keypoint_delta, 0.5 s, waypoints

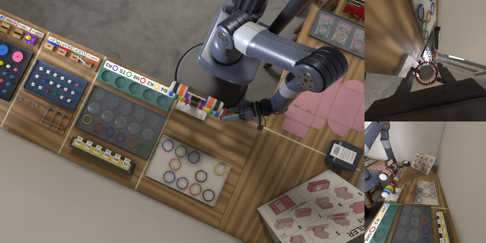R 193 975 97, -92 36 -16, -23 -82 -52, 62. Base. Camera 1108, -1 100 7, 100 1 0

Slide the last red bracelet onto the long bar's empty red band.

R453500521499496498501504502
